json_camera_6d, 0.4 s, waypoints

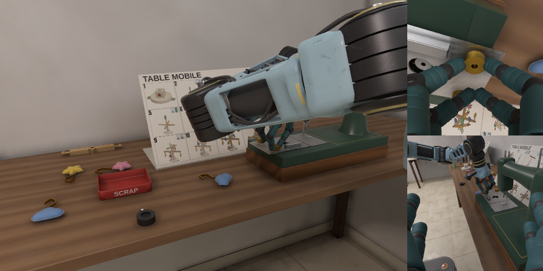R 633 -160 770, -99 13 -11, -13 -22 97, 112, tips 19 -66 131, 19 66 131, -19 66 131, -19 -66 131. L 186 16 813, -14 86 48, -75 22 -62, 17, tips 18 16 131, 19 -17 131, -19 -6 127, -19 6 127. Camera 370, -2 -95 -31
{"right": {"position": [0.633, -0.160, 0.770], "rotation": [-0.105, -0.965, -0.239, -0.134, -0.225, 0.965], "gripper": 0.112, "thumb": [0.019, -0.066, 0.131], "index": [0.019, 0.066, 0.131], "middle": [-0.019, 0.066, 0.131], "ring": [-0.019, -0.066, 0.131]}, "left": {"position": [0.186, 0.016, 0.813], "rotation": [0.640, 0.454, -0.620, -0.755, 0.222, -0.617], "gripper": 0.017, "thumb": [0.018, 0.016, 0.131], "index": [0.019, -0.017, 0.131], "middle": [-0.019, -0.006, 0.127], "ring": [-0.019, 0.006, 0.127]}}

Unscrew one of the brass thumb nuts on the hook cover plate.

{"right": {"position": [0.633, -0.160, 0.771], "rotation": [-0.105, -0.965, -0.240, -0.134, -0.226, 0.965], "gripper": 0.112, "thumb": [0.019, -0.066, 0.131], "index": [0.019, 0.066, 0.131], "middle": [-0.019, 0.066, 0.131], "ring": [-0.019, -0.066, 0.131]}, "left": {"position": [0.181, 0.021, 0.797], "rotation": [0.942, 0.149, 0.301, 0.248, 0.296, -0.923], "gripper": 0.002, "thumb": [0.019, 0.005, 0.127], "index": [0.019, -0.002, 0.125], "middle": [-0.019, -0.003, 0.126], "ring": [-0.019, 0.003, 0.126]}}
